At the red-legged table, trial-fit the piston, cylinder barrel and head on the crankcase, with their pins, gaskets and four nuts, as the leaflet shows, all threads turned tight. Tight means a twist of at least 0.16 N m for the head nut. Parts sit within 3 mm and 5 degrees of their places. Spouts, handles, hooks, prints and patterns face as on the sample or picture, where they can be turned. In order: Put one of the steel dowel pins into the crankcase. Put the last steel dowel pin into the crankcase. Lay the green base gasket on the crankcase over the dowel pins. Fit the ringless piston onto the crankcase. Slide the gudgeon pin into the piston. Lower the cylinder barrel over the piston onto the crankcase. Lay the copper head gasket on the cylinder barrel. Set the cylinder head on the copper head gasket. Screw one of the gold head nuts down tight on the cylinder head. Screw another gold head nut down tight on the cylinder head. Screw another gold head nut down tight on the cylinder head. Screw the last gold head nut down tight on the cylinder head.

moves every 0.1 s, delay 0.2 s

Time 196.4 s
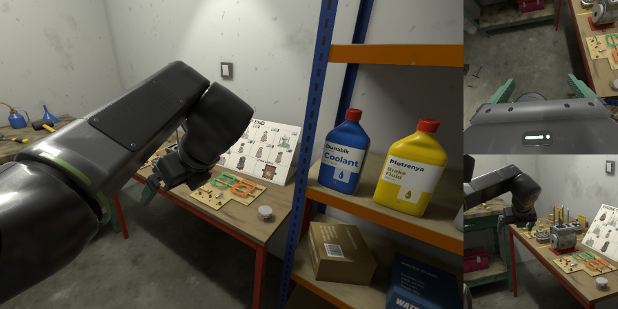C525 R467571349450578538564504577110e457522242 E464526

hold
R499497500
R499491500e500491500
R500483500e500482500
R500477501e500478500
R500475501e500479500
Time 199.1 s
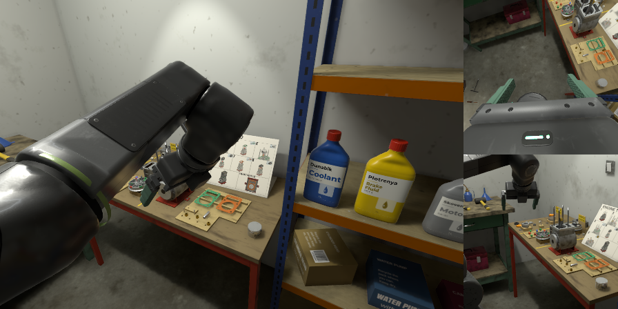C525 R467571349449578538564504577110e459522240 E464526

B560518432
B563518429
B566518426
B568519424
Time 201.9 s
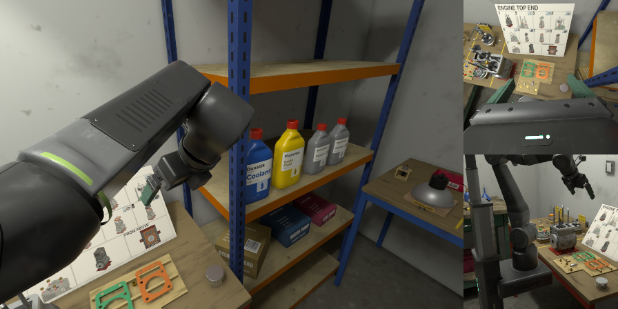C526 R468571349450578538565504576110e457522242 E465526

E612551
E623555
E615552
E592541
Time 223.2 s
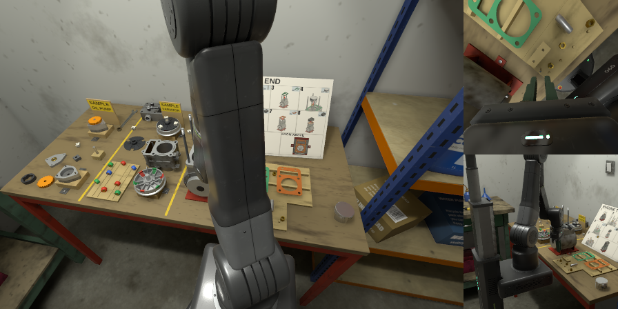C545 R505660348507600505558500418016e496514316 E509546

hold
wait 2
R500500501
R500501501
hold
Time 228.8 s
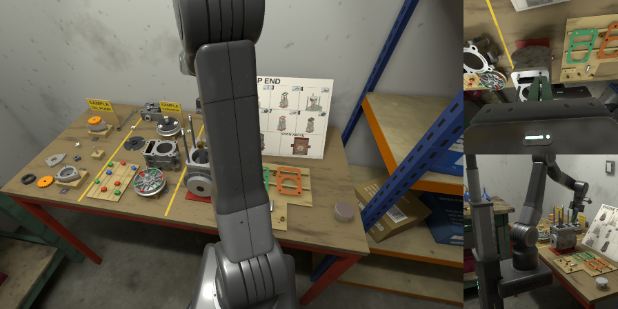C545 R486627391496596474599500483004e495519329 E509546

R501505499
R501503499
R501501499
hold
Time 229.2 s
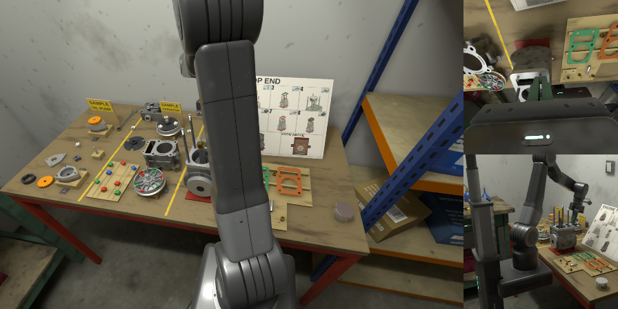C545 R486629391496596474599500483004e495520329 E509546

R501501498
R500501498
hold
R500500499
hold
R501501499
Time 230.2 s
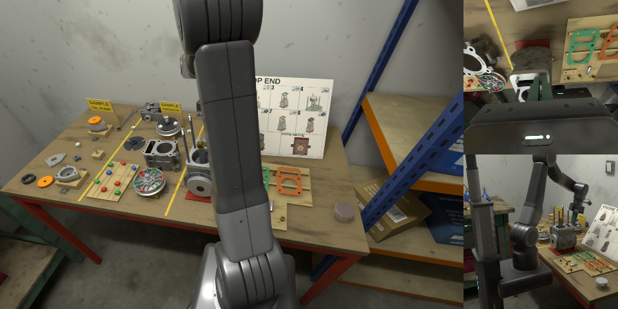C545 R486630391496596474599500483004e495520330 E509546

hold
R500505498
R500509497
R500510497
R500510497
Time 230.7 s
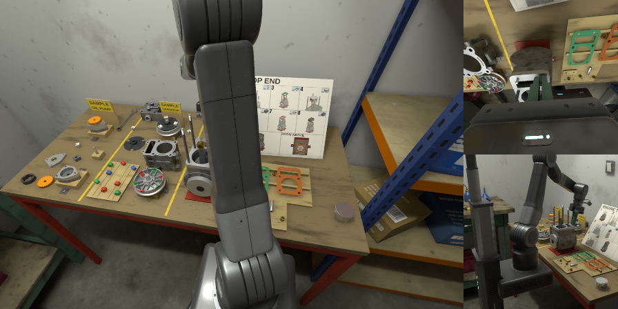C545 R486631391496597474599500483004e495520330 E509546

R500513497
R500515497
R500516497
hold
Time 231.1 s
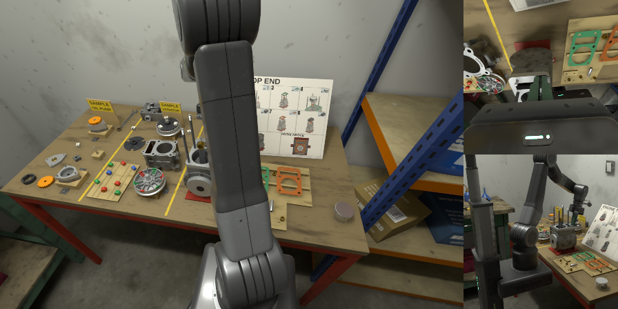C545 R486632391496597474599500483004e494521332 E509546

hold
hold
R500508497
R500502498500500500512
R500500498
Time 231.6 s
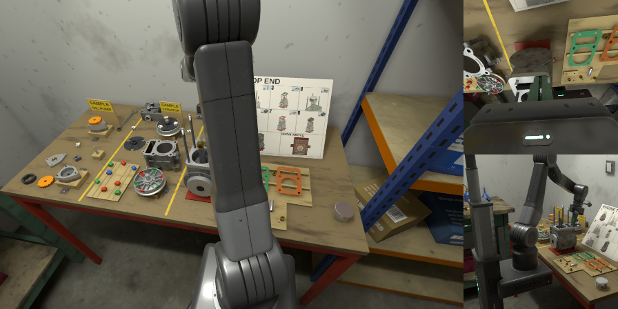C545 R486632391496597474599500483004e494521332 E509546

hold
hold
hold
hold
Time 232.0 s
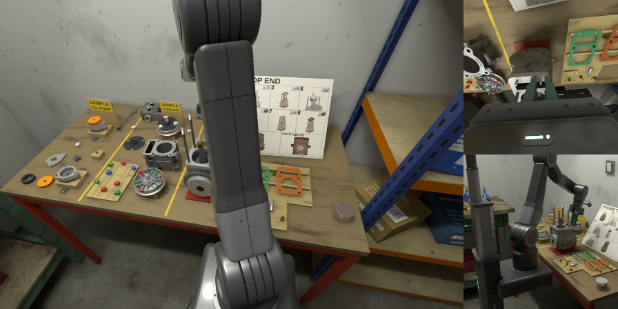C545 R486632390496597474599500483016e495520331 E509546

R502492502
R506485505501500500525
R521483506503500500500
R537486504504500499500
R546495500505500499500
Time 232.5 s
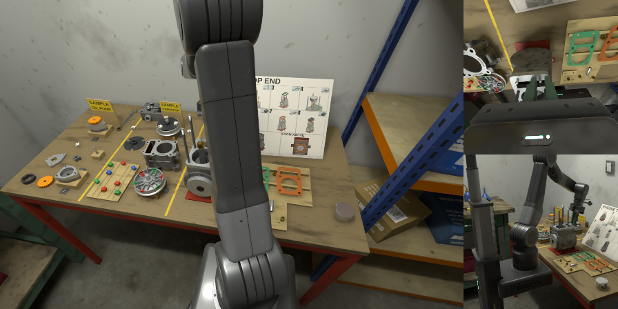C545 R487629392496597475599500483016e496520330 E509546

R545506495506500499500
R536520489507500499500
R526533483506500499500
R521539481506500498500
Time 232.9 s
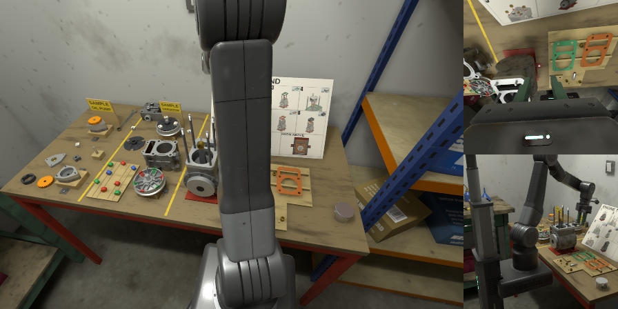C545 R505627392497598482598500483041e502517326 E509546

R519540481506500498500
R519540480506500499500
R518539480505500499500
R517536482505500499500
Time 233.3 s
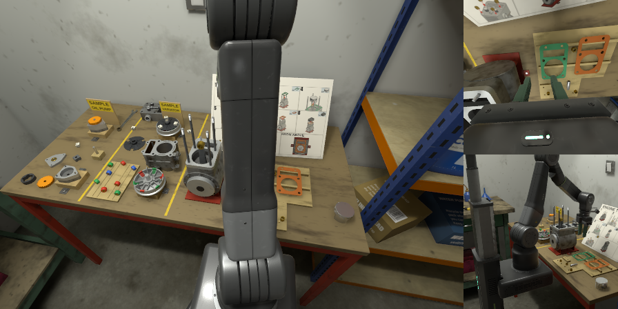C545 R515643385498600491598500483041e505518327 E509546

R514532484505500499500
R511523488
R506513492502500499500
R503505496
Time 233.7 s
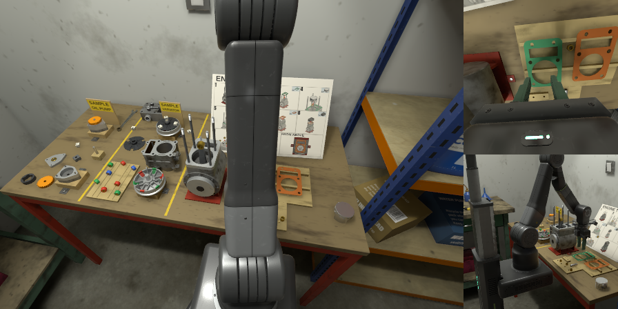C545 R522659377499600498598500482041e507521334 E509546

hold
R500500499
hold
hold
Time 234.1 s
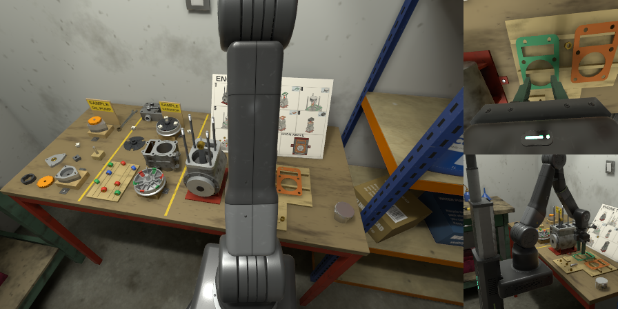C545 R524663375500600500598500482041e508522336 E509546

hold
R500500500
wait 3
R499507499
R499513499
R500515500
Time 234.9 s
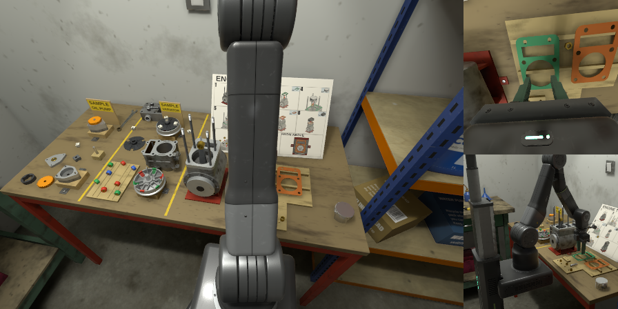C545 R524663375500600500598500482041e508522336 E509546

R500514499
R500512499
R500509499
R500504499
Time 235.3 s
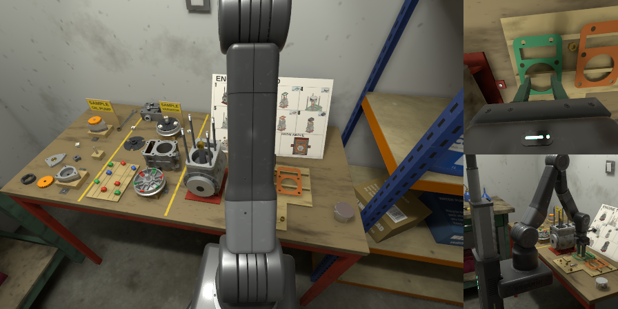C545 R523669375500600500598500482041e508526342 E509546

R500503499
hold
hold
R500503499500500500512
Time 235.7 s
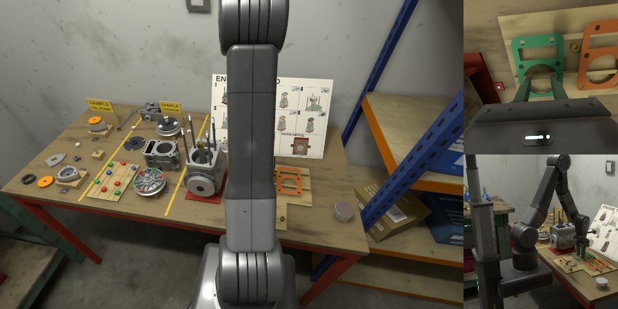C545 R523671376500600500598500482041e508527344 E509546

hold
hold
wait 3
R500497499
R499487499
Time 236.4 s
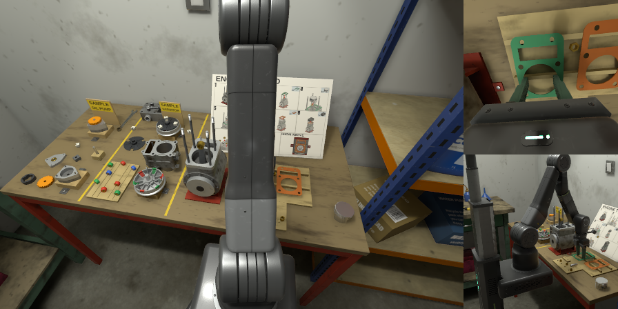C545 R523671376500600500598500482051e508527344 E509546

R498474498
R495463495
R492455493
R489450491
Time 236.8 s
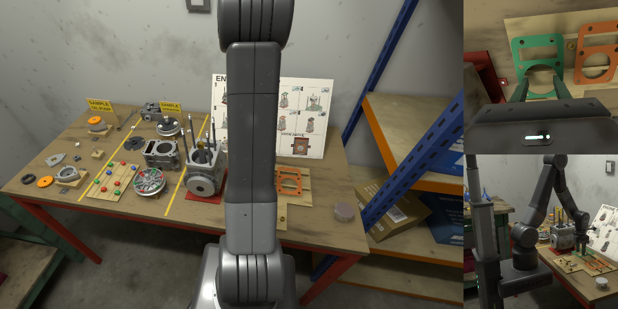C545 R523663375500600500598500482051e508523338 E509546

R487448490
R487448490
R487448490
R487447490
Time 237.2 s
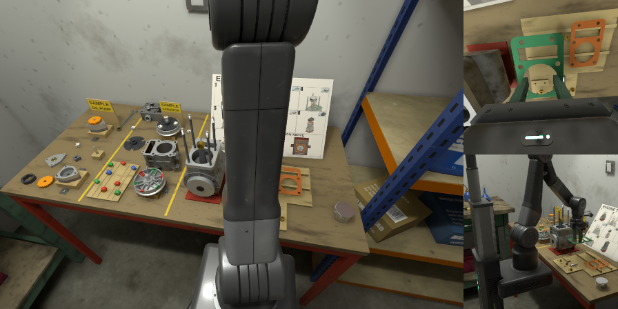C545 R518642371500600500598500482051e506513315 E509546

R488447490
R488448491
R486449491
R484449491
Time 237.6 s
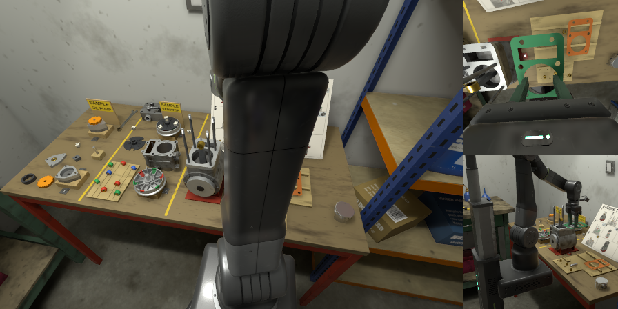C545 R512618367500600501598500482051e508509292 E509546

R477453494
R467461497
R456474502
R449487506
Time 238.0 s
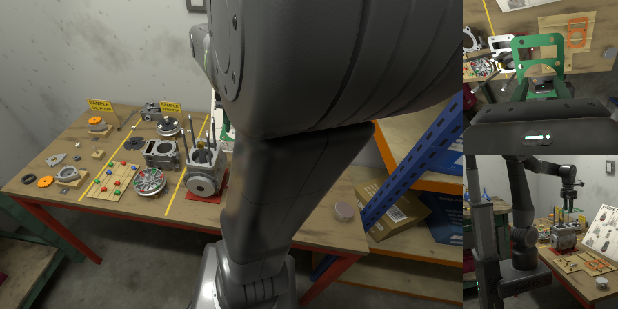C545 R504597364500600501598500482051e511509278 E509546

R449497508
R453502508
R465505507
R482509504
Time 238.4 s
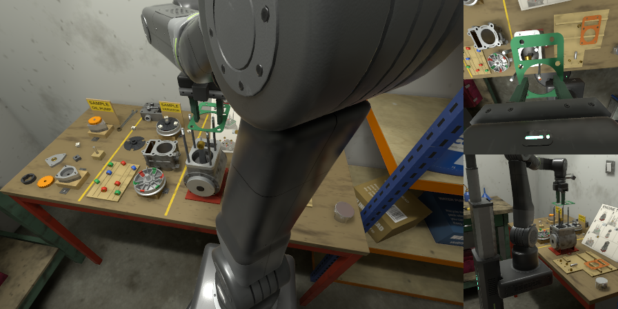C545 R483592366501600500598499482051e511509280 E509546

R494509501
R499505500
hold
hold
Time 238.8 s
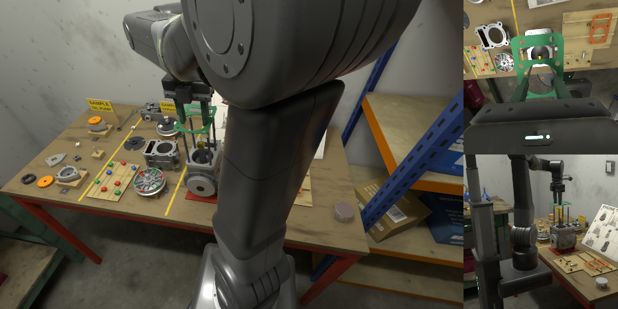C545 R475595368500600500598500482051e508509286 E509546

hold
hold
hold
R501500501
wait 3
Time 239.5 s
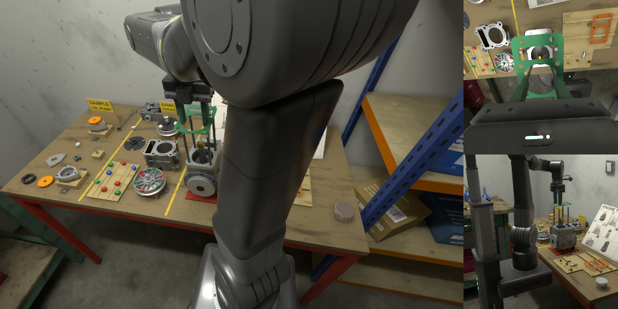C545 R476595368500600500598500482051e508509286 E509546

R502503507501500500500
R503505513
R503507514501500500500
R502507510
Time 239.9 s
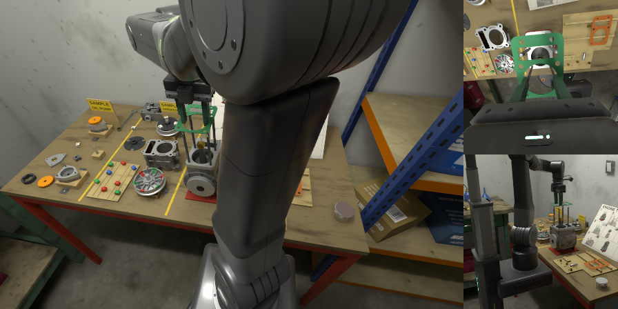C545 R476596370500600501598500482051e508509287 E509546

R502506505501500500500
R501506501
R501506500
R500506500
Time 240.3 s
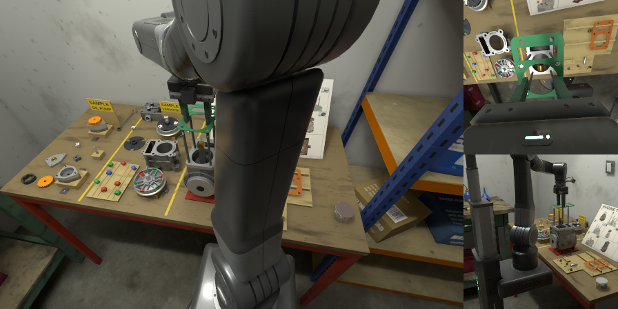C545 R477599374500600502598500482051e506509290 E509546

R500504500
hold
hold
R501508499
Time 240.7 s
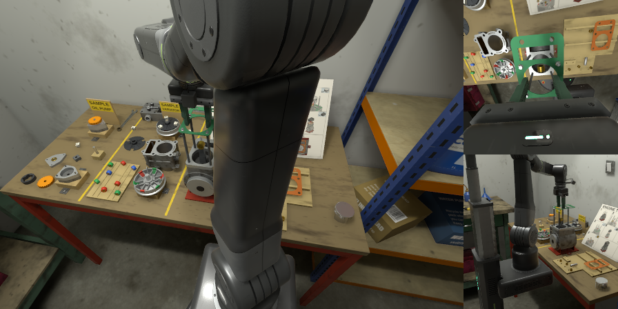C545 R477601374500600502598500482051e505509291 E509546

R501518499
R500526500
R500531500
R501533499
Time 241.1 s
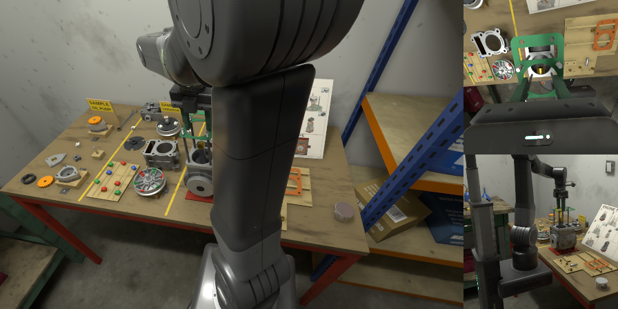C545 R477605374500600502598500482051e504509292 E509546

R501532499
R501531500
R500530500
R500523499
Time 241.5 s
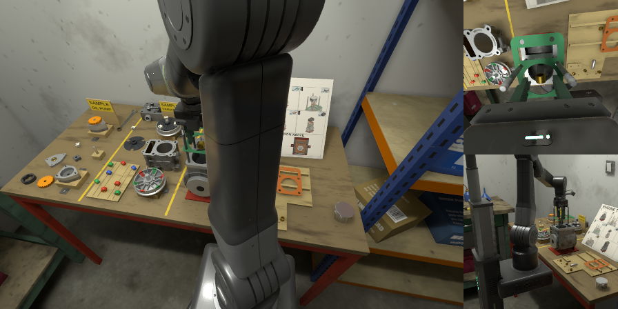C545 R477620374500600502598500482051e501510299 E509546

R501515499
R501510499
R500508500
R500507500
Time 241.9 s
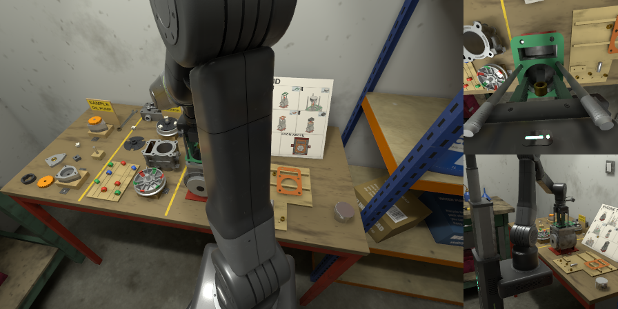C545 R477630374500600502598500482051e497511304 E509546

R501506499
R501504499
hold
hold
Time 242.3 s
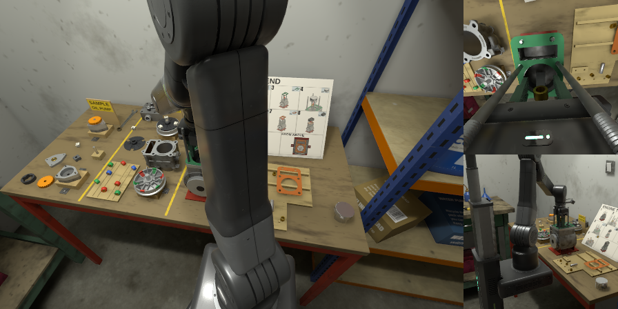C545 R477633374500600502598500482051e496512307 E509546

R501500500500500500493
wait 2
R500500500500500500504
R500500499
hold
